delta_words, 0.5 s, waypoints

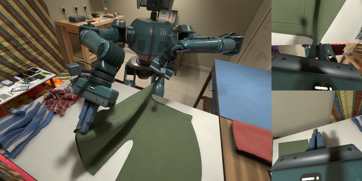R -120 300 209, -30 72 -62, -89 3 46, 5. L 126 379 548, -22 97 13, -83 -25 50, 8. Base. Camera 1275, 4 62 78, 100 -7 0

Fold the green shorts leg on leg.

R right 52 up 27 near 30 tipnear 3 ccw 1 tipleft 3 open 2 L right 32 up 16 near 20 tipaway 2 tipleft 4 close 3 B500500500
